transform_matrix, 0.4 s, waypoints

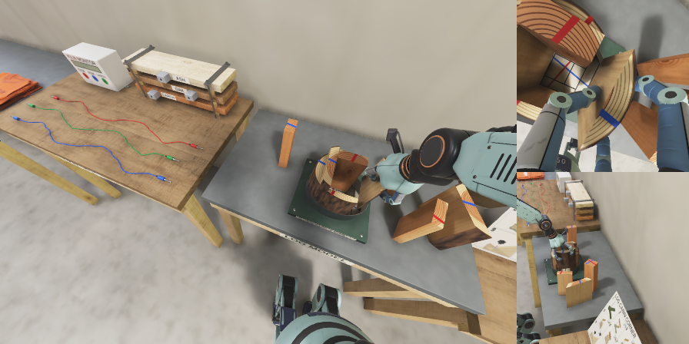R 381 -44 982, 42 -8 -90, -18 -98 0, 47, tips 0 -10 147, 34 23 148, -36 22 147. Base. Camera 47 226 1417, 54 12 -83, 22 -97 0
matrix: 0.890 -0.181 0.419 0.381 -0.163 -0.984 -0.077 -0.044 0.426 0.000 -0.905 0.982; gripper: 0.047; thumb: 0.000 -0.010 0.147; index: 0.034 0.023 0.148; middle: -0.036 0.022 0.147
base: 0.000 0.000 0.000

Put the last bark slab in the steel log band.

matrix: 0.899 -0.170 0.404 0.381 -0.144 -0.985 -0.092 -0.041 0.414 0.025 -0.910 0.976; gripper: 0.032; thumb: 0.000 0.008 0.136; index: 0.029 0.007 0.145; middle: -0.032 0.008 0.145
